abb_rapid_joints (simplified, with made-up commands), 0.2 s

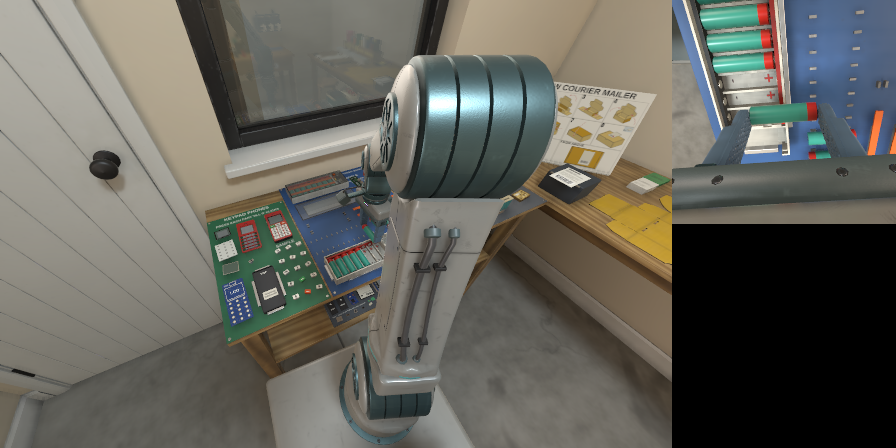R joints 18 6 -5 125 0 48 -117, 398 -141 73, 0 -1 -100, 100 8 0, 64. Torso joints 357. Base. Camera -2 121 586, 64 -25 -72, -37 -93 0
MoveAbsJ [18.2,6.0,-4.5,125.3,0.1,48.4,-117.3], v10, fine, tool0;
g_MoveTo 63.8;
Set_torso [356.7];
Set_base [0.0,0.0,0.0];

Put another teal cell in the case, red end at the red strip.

MoveAbsJ [17.9,2.0,-4.4,131.4,-0.3,46.5,-116.6], v200, fine, tool0;
g_MoveTo 52.8;
Set_base [0.1,0.0,0.0];
